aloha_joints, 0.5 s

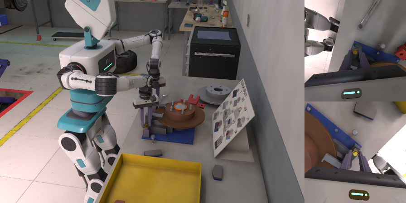R joints 104 31 -111 112 -83 73 132, 399 -106 79, 0 0 -100, -82 -58 0, 28. L joints 103 37 -109 118 -86 75 -156, 377 129 79, 0 0 -100, 82 57 0, 27. Torso joints 356. Base. Camera 797 -1351 909, -25 85 -47, 96 28 0
[1.793, 0.642, -1.898, 2.065, -1.499, 1.317, -2.719, 0.21, 1.819, 0.540, -1.932, 1.952, -1.452, 1.276, 2.309, 0.22, 0.356, 0.000, 0.000, 0.000]

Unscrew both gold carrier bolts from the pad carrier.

[1.800, 0.635, -1.907, 2.062, -1.497, 1.313, -2.617, 0.00, 1.814, 0.541, -1.929, 1.952, -1.455, 1.279, 2.209, 0.00, 0.356, 0.000, 0.000, 0.000]
